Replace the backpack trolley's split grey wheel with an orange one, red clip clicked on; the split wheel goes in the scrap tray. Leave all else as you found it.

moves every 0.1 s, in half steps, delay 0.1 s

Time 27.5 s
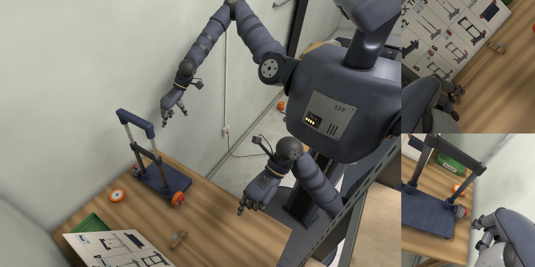C543 R461645430500600500421500438073t515488623i516604624m505547590r489542589l477548596e529555493 L533663341500600500579500562072t515512623i515394624m506456575r490461567l479461560e606670334

Rm500499494l500501485
Rm500500496r500500498l501500496
Rr500501496l500501497 B497500496
Rr500500498l500500499 B491500486
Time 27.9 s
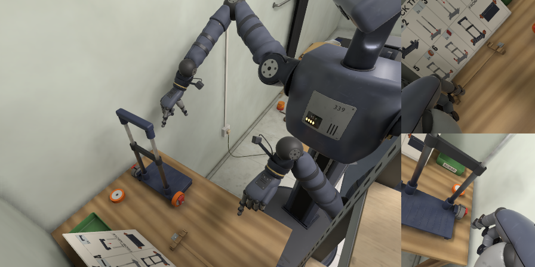C543 R461645430500600500421500438072t515488623i515606624m506544575r490539570l479538562e529555493 L533663341500600500579500562072t515512623i515394624m506456575r490460567l479461560e606670334

Rr500500498l500501499 B482500472
R508498506 B473501457
L508496511 B465502444
R510496513r500501499 B459503435
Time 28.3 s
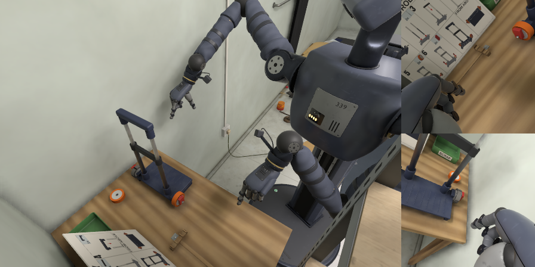C543 R472645448501600501416501446072t515488623i515606624m506544575r490540567l479539560e542555503 L535664352500600500584499554072t515512623i515394624m506456575r490460567l479461560e608670339

B455503430
B452503427
B451503426
B452503426
